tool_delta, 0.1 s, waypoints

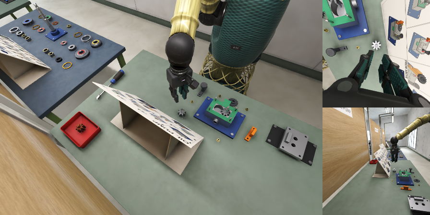R 33 532 389, 0 100 0, -91 0 -41, 25. Base. Camera 674, -7 85 52, 100 8 0

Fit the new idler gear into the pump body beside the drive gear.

R504492555500500500500 B500500500
